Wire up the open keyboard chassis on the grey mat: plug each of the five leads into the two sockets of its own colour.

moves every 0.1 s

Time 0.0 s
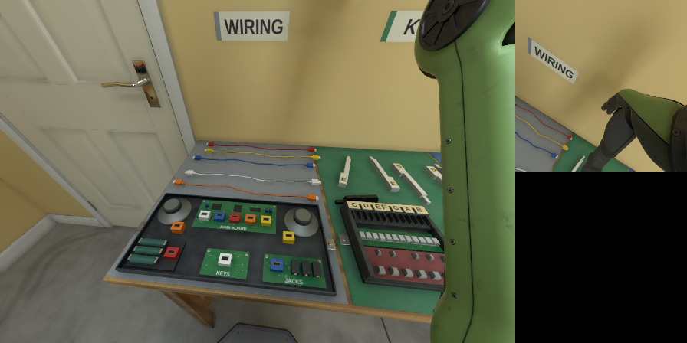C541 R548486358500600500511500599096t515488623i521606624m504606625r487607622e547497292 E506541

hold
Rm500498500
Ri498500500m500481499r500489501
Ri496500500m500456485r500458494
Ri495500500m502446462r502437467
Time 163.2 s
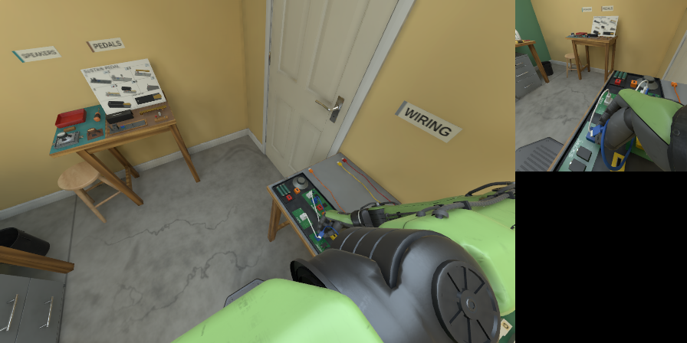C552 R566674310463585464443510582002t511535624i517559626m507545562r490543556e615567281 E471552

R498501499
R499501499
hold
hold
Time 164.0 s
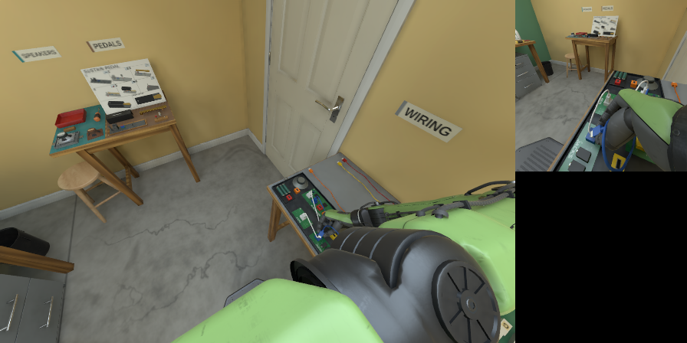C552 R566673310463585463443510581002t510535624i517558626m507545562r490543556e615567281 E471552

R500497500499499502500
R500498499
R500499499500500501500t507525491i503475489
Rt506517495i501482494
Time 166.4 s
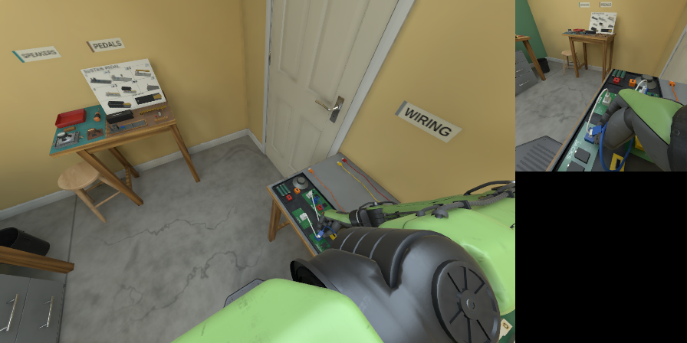C552 R566674311465587465445512583003t512534625i516558626m507545562r490543556e615567282 E471552

R500501499500501499500
R501501499
hold
hold
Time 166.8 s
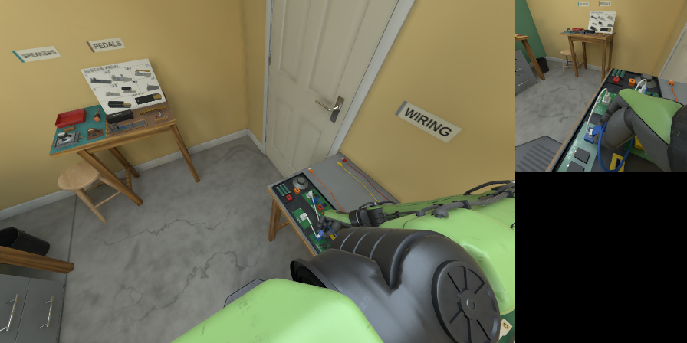C552 R566674311465587464446512583003t512534625i516558626m507545562r490543556e615566282 E471552

hold
R500500500500500500500
R500499500500499501500
R500498500499499502500
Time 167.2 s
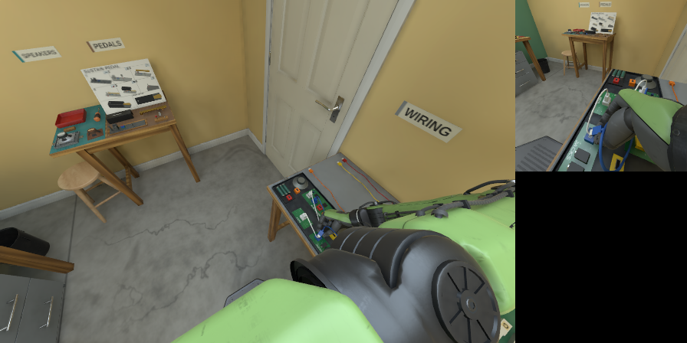C552 R566674311464586464445512583003t512534625i516558627m507545562r490543556e615566282 E471552

R500497500499499502500
R500498500
Rt506527490i505474489
Rt504519494i503481493
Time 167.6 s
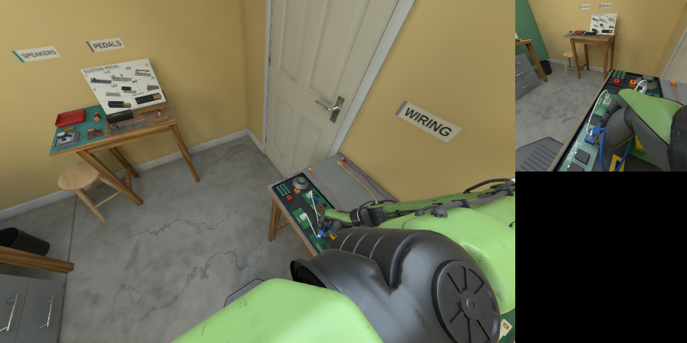C552 R566673311463585463444512582003t512534625i516558627m507545562r490543556e615566282 E471552

Rt504516495i503484494
R501499502500499501500
R506494511502496503500t504517495
R512488523504492504500
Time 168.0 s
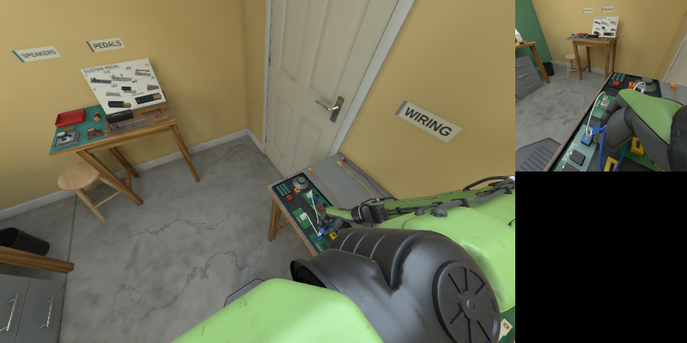C552 R567672314463585463440509580004t513534625i516559626m507545562r490543556e614566284 E471552

R520485533507488500500
R525485539510485496500
R526488542513483491500
R525492542516482487500t503518494i502483494
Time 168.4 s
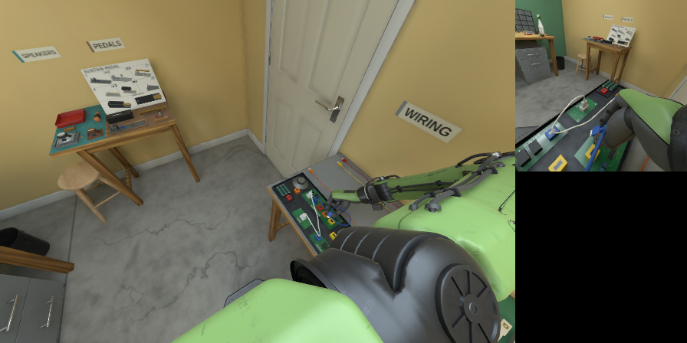C552 R578667331478593470424503565004t513533625i516559626m507545562r490543556e611561293 E471552

R523497539518482483500t503517495i502484495
R521503535519483481500
R518507529519485480500
R516510524519487479500t504518494i503482493
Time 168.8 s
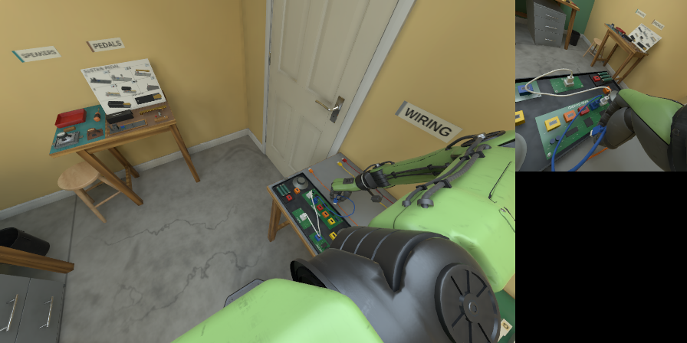C552 R588668346510599496412510547004t513534625i516559627m507545562r490543556e607556301 E471552

R513511517518488478500
R511510512517489477500
R508508506515490477500t504521493i503480492
R506505501514490478500t503517495i502484495
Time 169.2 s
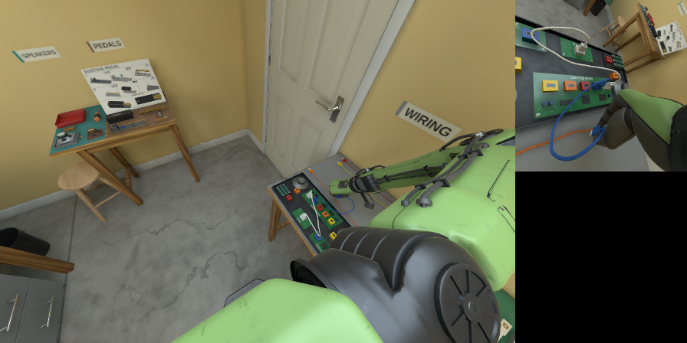C552 R594672351540589522412530538004t513533625i516558626m507545562r490543556e607556302 E471552

R507502498513489477500
R510499495513489476500
R514496492512491474500
R516495490510493474500t503519494i503482493
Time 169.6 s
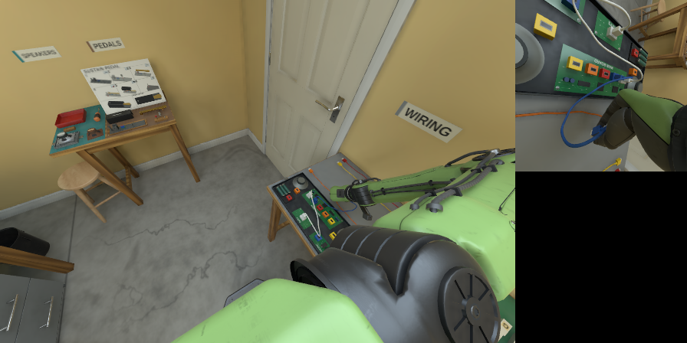C552 R600670350563564544422554533004t513533625i515559627m507545562r490543556e610561295 E471552

R515495489507494475500t503517495i503484494
R513496490504495476500
R512497492501496479500
R511497494499498482500
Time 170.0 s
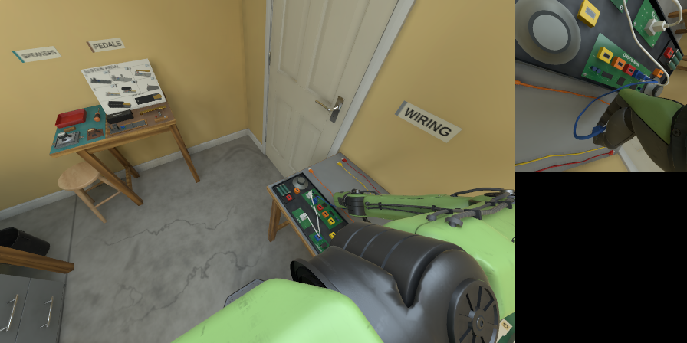C552 R606668346577539551441575531004t513533625i516559627m507545562r490543556e614573281 E471552

R510498496498499483500
R509499497496500484500
R509499496495500485500
R508498497494500486500
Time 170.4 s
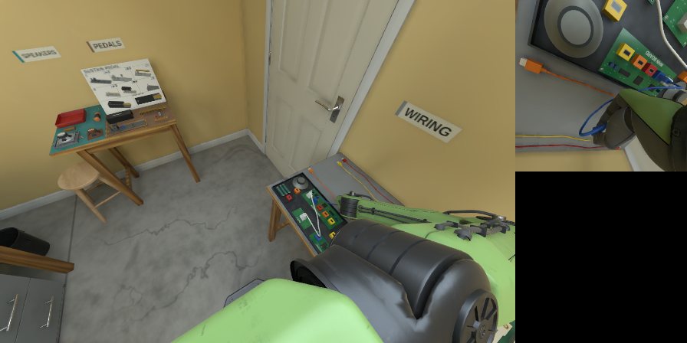C552 R610666344584524549460588526004t513533625i516559627m507545562r490543556e612584273 E471552

R506499498492500486500
R505499498490500485500
R506499498488500485500
R508500498487500486500
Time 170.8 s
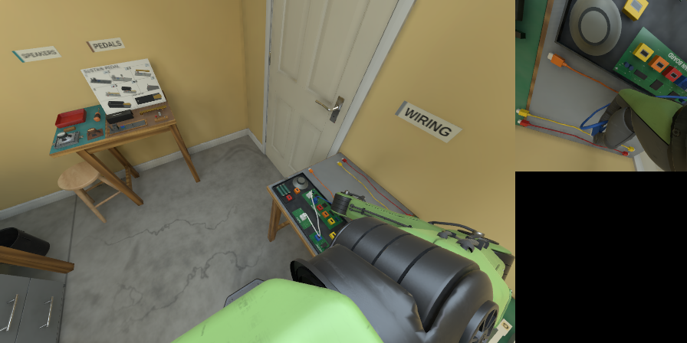C552 R613666343588513546479597511004t513533625i516559627m507545562r490543556e607595270 E471552

R509501497485501486500
R509501497483502487500
R508501498481502488500
R507501499479501489500
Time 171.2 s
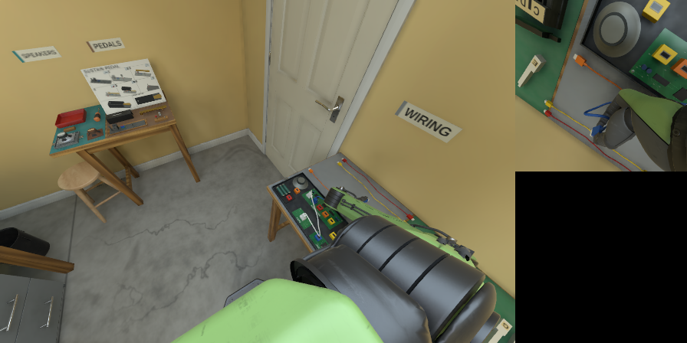C552 R616667342591508541498599486004t513533625i516559627m507545562r490543556e600604271 E471552

R506501498478502490500
R506502497477503492500
R506502497476502494500
R506502498475502496500
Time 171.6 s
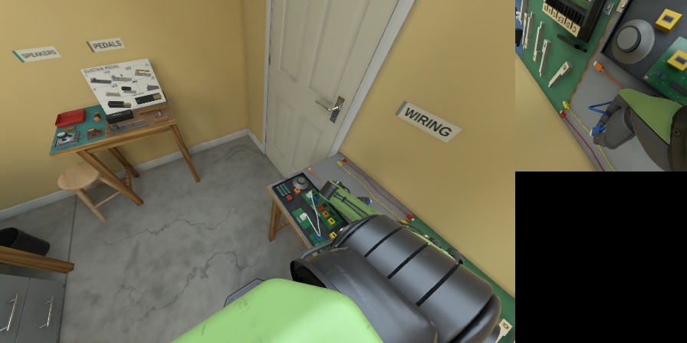C552 R619668340593512535507588453004t513533625i516559627m507545562r490543556e592611276 E471552

R505502498474502498500
R505502498473502499500
R504502497473502502500
R504502497473502504500
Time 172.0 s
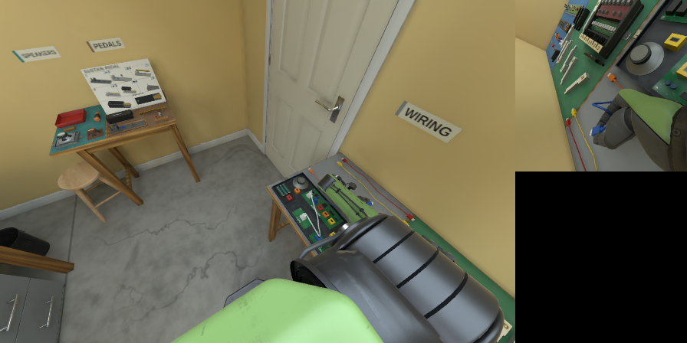C552 R621669339594525525504563422004t513533625i516559627m507545562r490543556e584615284 E471552

R504502498473501506500
R505502500474500508500
R505501502474498511500
R505501503474497513500
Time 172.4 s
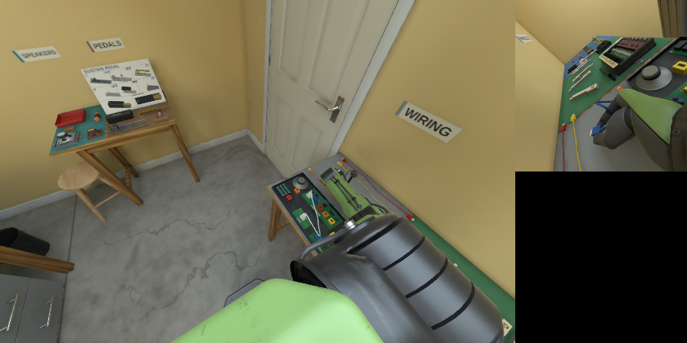C552 R623671339589545512499528404004t513533625i516559627m507545562r490543556e578614294 E471552

R504501502476497515500
R503501499478498515500
R503502494483500512500
R503503492488502508500
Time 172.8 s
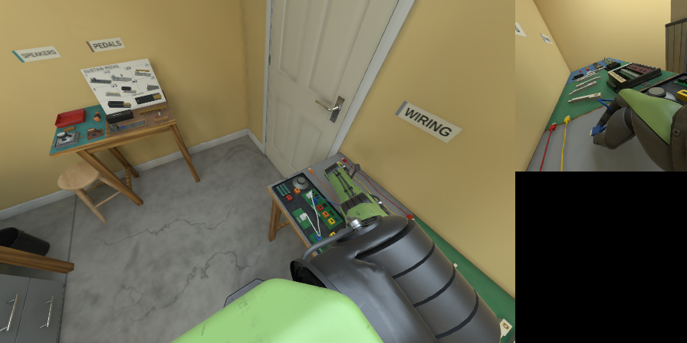C552 R624673337578563497497499400004t513533625i516559627m507545562r490543556e573611302 E471552

R502507494495502505500
R500511498500500503500
R499508500502499501500
R500503501
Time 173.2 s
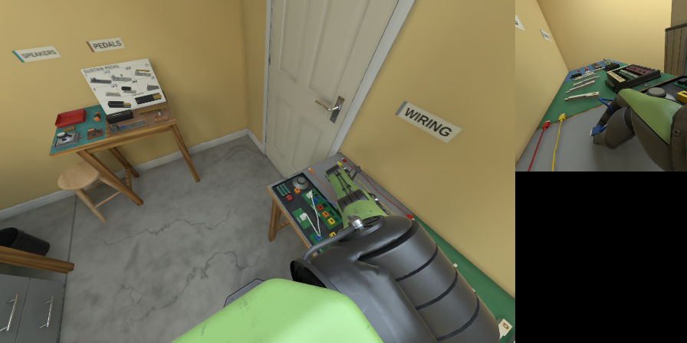C552 R624676336576565496497498400004t513533625i516559627m507545562r490543556e571611305 E471552

hold
hold
R500504500501500501500
R500508500
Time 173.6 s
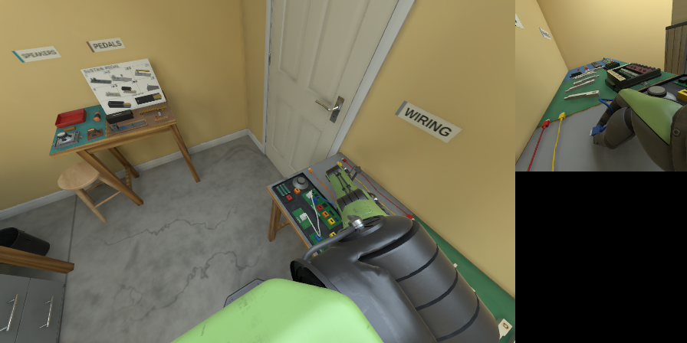C552 R624677336575566496497499400004t513533625i516559627m507545562r490543556e571611305 E471552

R500510500502499501500
R500509500502499501500
R500507500501499501500
R499504500
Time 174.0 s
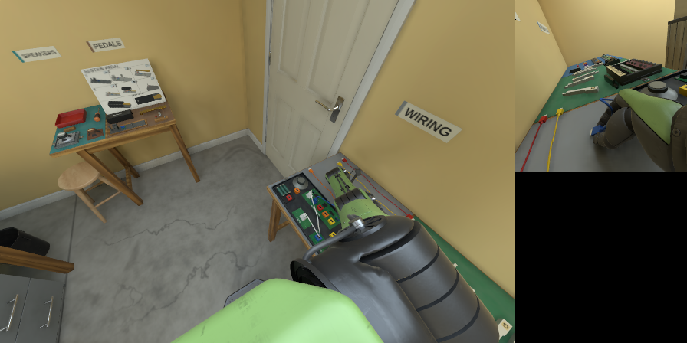C552 R624680336574567499498501400004t514534625i516559627m507545562r490543556e570611306 E471552

R500503500500500501500t502511496i501490496m500500502r500499502
Rt501501498i500500498m500498506r500499505
R501502500500500500500t500494499i499507499m499499507r500500507
Rt499492500i499507499r500500507
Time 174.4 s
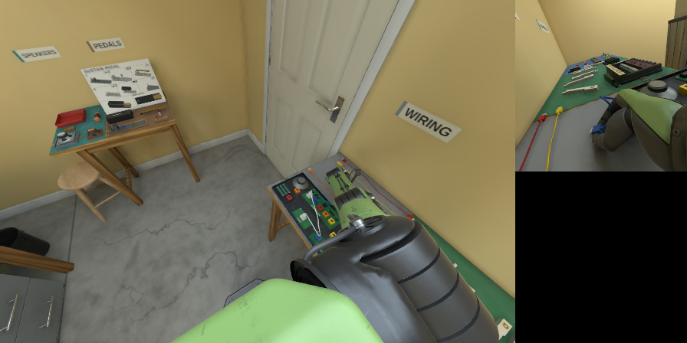C552 R624681337574568499498501400007t516532624i516562625m506544569r490542562e569611306 E471552

Rt499492500i499507500m500500504r500499505
R500500499t499493500i499507500m500500503r500498503
Ri499506500
R499500500t499496501i499505501m500500502
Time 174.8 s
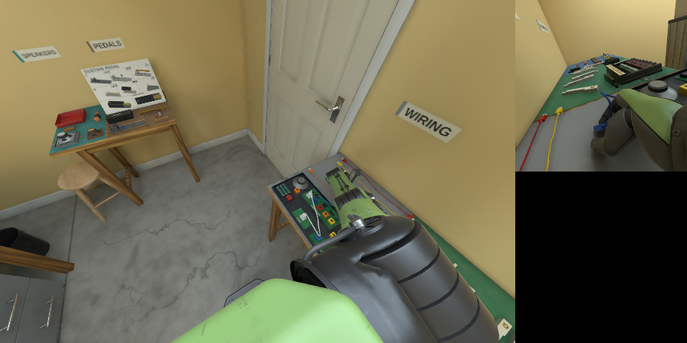C552 R624681336574567499498501400016t515525624i515568625m506544572r490540566e569611306 E471552

R493495501499500499500t500505500i500498500
R487490501498500498500t500512498i501490498m500500498r500500497
R485487501498500497500t501514497i502487497m500500497
R485487500498500498500t500497501i500502501m500500502r500500501
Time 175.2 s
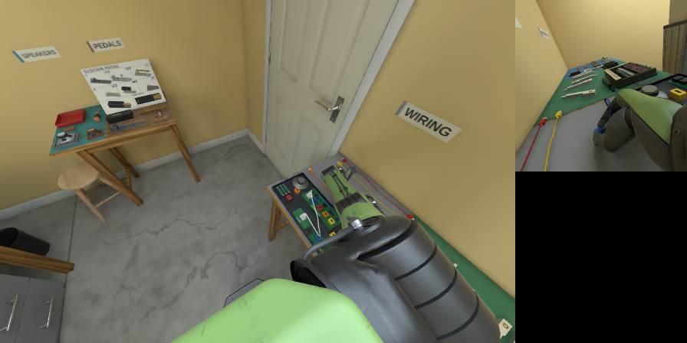C552 R619677337576565498498499400001t516536622i516559623m506544571r490540563e570612304 E471552

R488490499498501498500i499507502m500500502
R491493499m500500502
R496496499499500499500m500500501
Rt500499500
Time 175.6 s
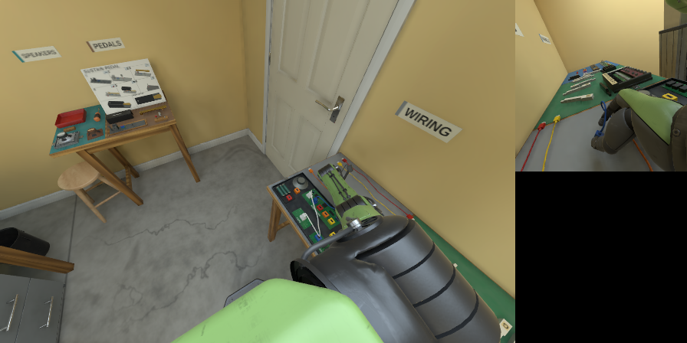C552 R616674336577564496497497400013t515527625i515567625m507544574r490540566e571614302 E471552

hold
hold
hold
R498499502503497499500
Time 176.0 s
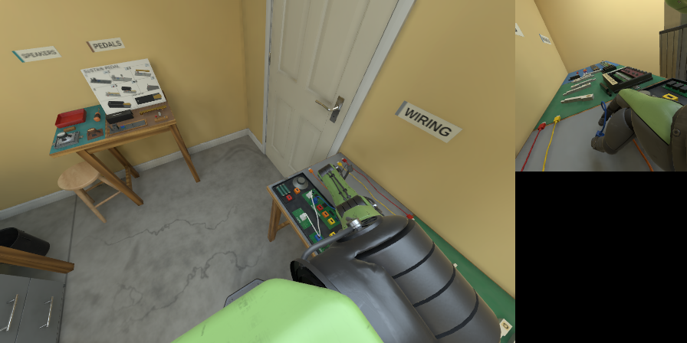C552 R616674337577564497498497400014t515527625i515567625m507544574r490540566e571614301 E471552

R495499504506494497500
R493499503508492497500
R491498501509491497500
R488497500510490497500
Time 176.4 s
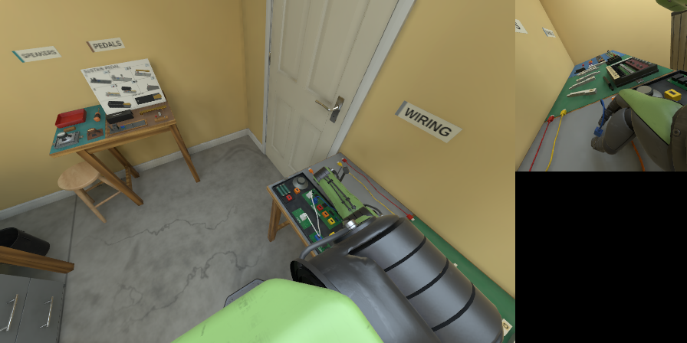C552 R613673338579560514510509401014t515527625i515567625m507544574r490540566e575616294 E471552

R486497498510491498500
R486497496509492499500
R487497495507493500500
R489497496505494501500
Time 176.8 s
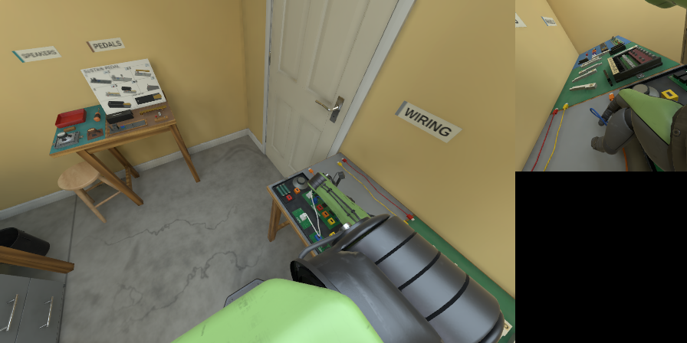C552 R607672338577557530522521405014t515527625i515567625m507544574r490540566e580618284 E471552

R491497496504496501500
R495498498502498500500
hold
hold
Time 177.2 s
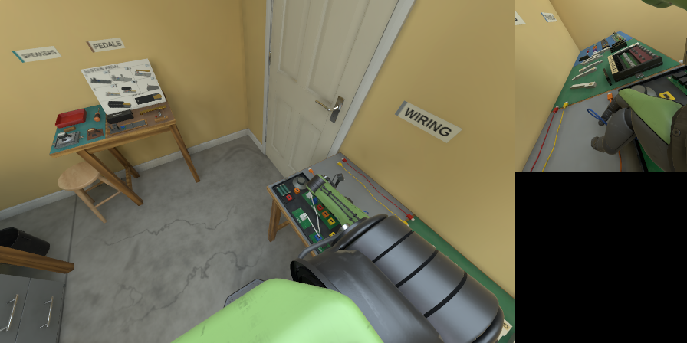C552 R605671337576556534524524406014t515527625i515567625m507544574r490540566e581618281 E471552

hold
hold
hold
hold
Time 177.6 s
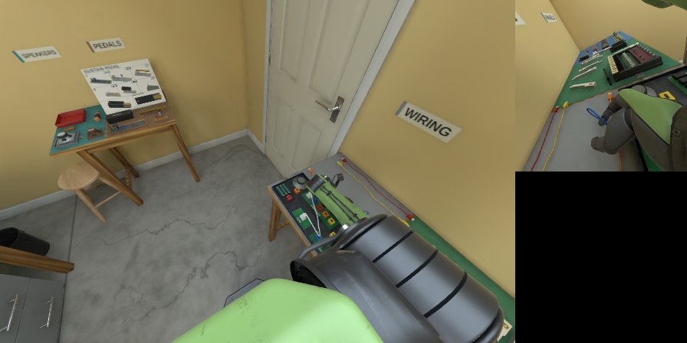C552 R605671337576556534524524406014t515527625i515567625m507544574r490540566e581618281 E471552

hold
R505502502497502500500
R511503503495504499500
R516503503493505499500
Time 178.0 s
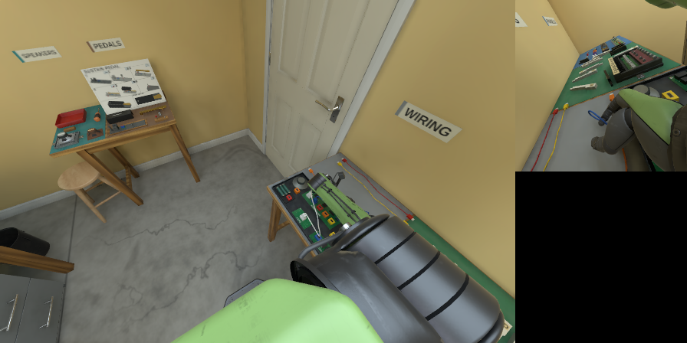C552 R608672338577557528521519404014t515527625i515567625m507544574r490540566e580618284 E471552

R519503501493505499500
R520503498494504498500
R519503494495503498500t500499500i500501500
R519503494497502498500
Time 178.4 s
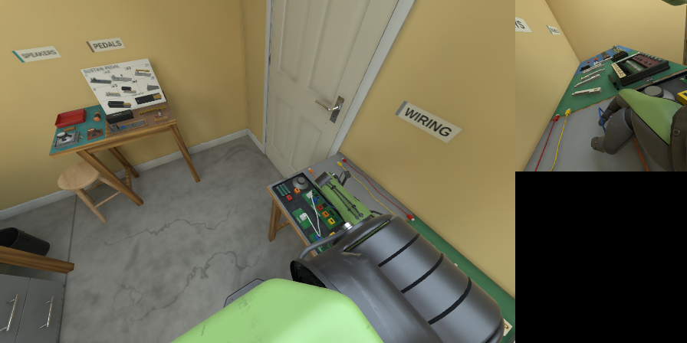C552 R617673336580557518515510402014t515527625i515567625m507544574r490540566e579617288 E471552

R520503496t500496500i500504500
R520502498499500498500t500495500i500504500
R520501499500499498500
R521500499500499498500t500494500i500506500
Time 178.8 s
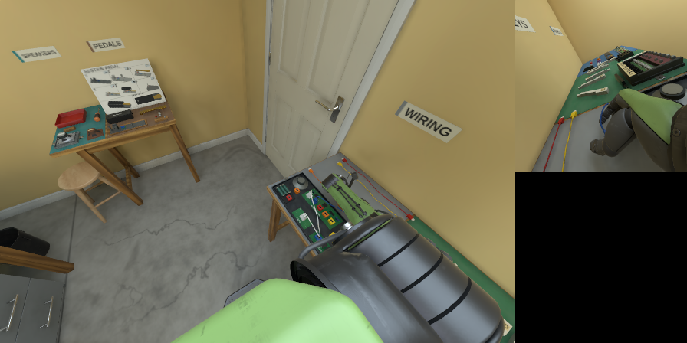C552 R626674335581555518516509402021t515522625i515572625m507544574r490540566e581615289 E471552

R520500497499500498500t500497500i500504500
R517499496499500498500t500492500i500508500
R515498496499500498500t500497500i500503500
R513498496499500498500t500491500i500508500
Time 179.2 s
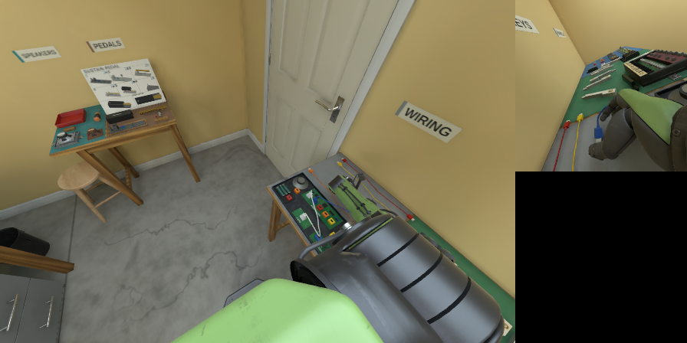C552 R633674333583553517516507402031t515515625i515579625m507544574r490540566e583613289 E471552

R510498497i500507500
R505499498i500507500
hold
hold
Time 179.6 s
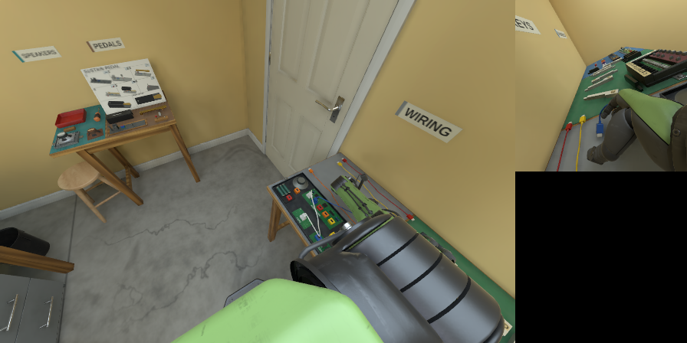C552 R635673333583553517516507402041t515509625i515586625m507544574r490540566e584613289 E471552

R500500499500500500500
hold
Ri500499500
hold
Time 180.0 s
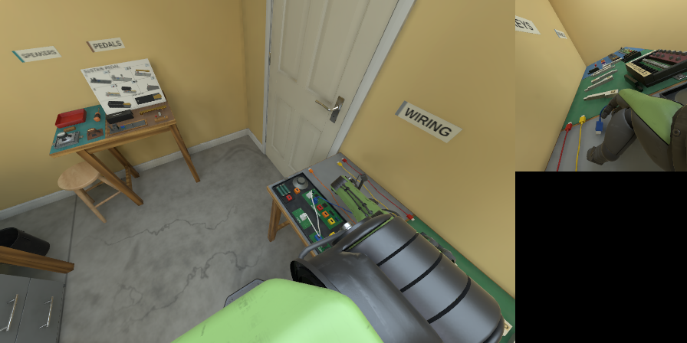C552 R635673333583552517516507401041t515509625i515586625m507544574r490540566e584613289 E471552

hold
Ri500499500
Rt500502500i500497500
R498499502t500511500i500488500
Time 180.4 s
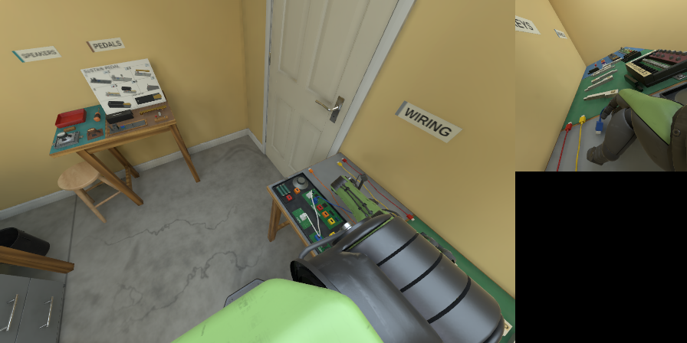C552 R635673333583553517516507401039t515510625i515583625m507544574r490540566e584613289 E471552

R494498504i500488500
R491497506501500501500t500510500i500488500
R490497507t500509500i500495500
R490496508500500501500t500507500i500495500
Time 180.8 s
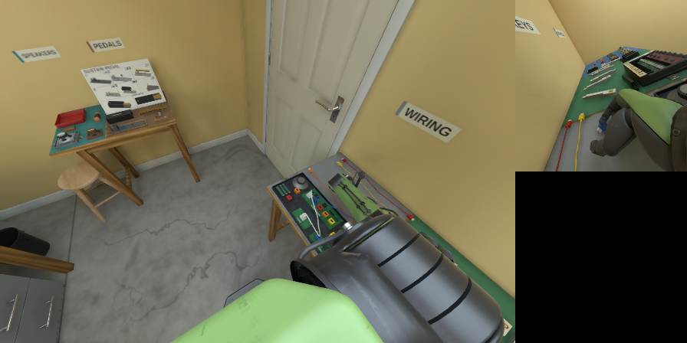C552 R631672335583554518516508402019t515523625i515570625m507544574r490540566e583613290 E471552

R491497507500500501500t500504500
R493498505500500501500t500503499i500495499
R495498503t501510497i502488497m500500498r500500498
R497498502t500501500i500499500m499500500r500500501
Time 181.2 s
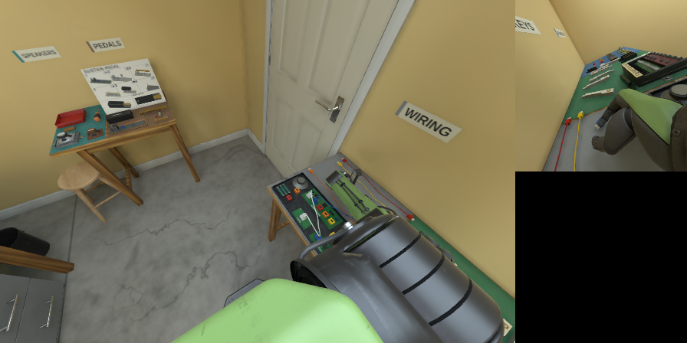C552 R629671337582555517516508402007t515531623i516561624m507544573r490540565e582613291 E471552

R498499501501500500500t500498501m500500501r500500501
Ri499506501m500500501
hold
Rt500499500i500501500
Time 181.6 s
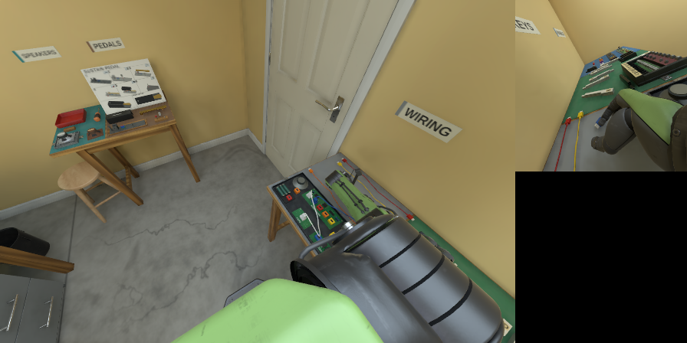C552 R628671338582555518516509402013t515527625i515567625m506544574r490540566e582613291 E471552

R502497503505505497500
R503494506512511494500
R504492509517516492500
R505491510520519491500
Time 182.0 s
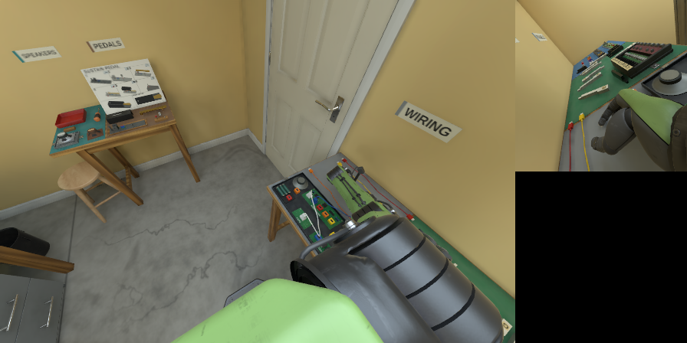C552 R630668340589544512500526404014t515527624i515567625m506544574r490540566e580612295 E471552

R506490512522520490500
R507490513523519490500
R507491513524518490500
R508492514525518491500
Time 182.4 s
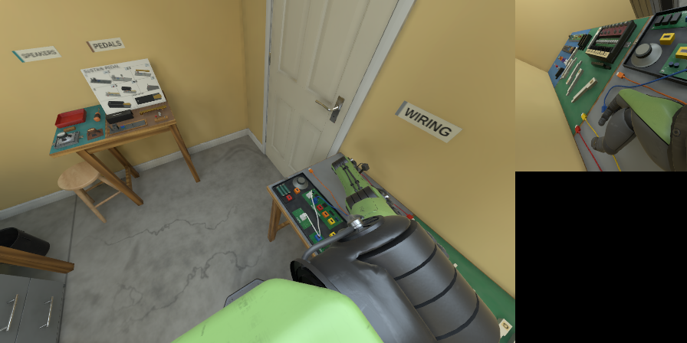C552 R633664345596529498481559421014t515527624i515567625m506544574r490540566e576607305 E471552

R509494515525517491500
R509495516526516492500
R510497517527515493500
R511499518528514493500
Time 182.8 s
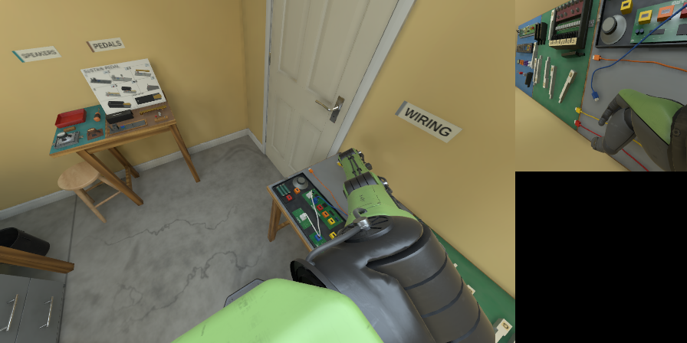C552 R638662351597521485475586455014t515527624i515567625m506544574r490540566e574601313 E471552

R511501518528513494500
R512503518528512495500
R513505519529512496500
R512507519530511496500
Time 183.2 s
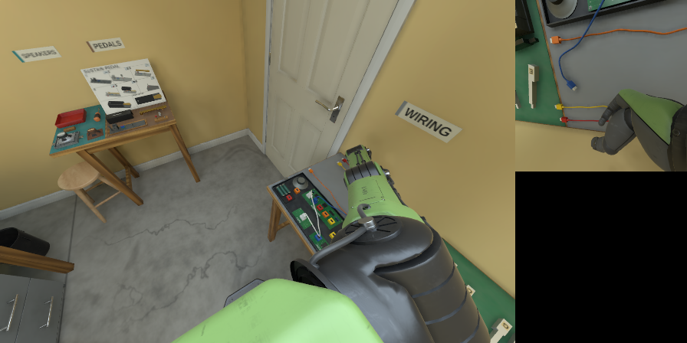C552 R643663358594522476477597499014t515527624i515567625m506544574r490540566e574595318 E471552

R514511515530510496500
R516516510530510497500
R515516511530508499500
R513513517530505500500
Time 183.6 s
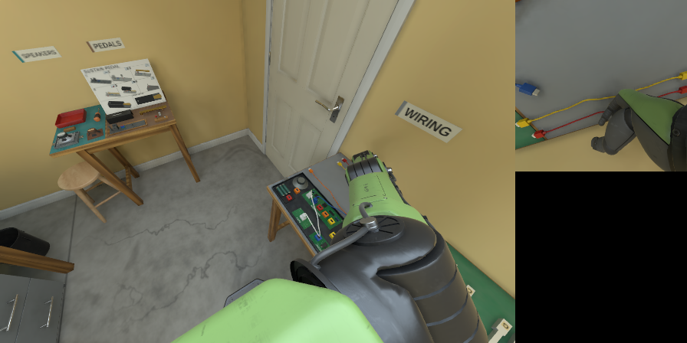C552 R649669364592530474484588544014t515527624i515567625m506544574r490540566e574593319 E471552

R511507527529498499500
R509503534527490499500
R509502530523485498500
R510503521519482497500
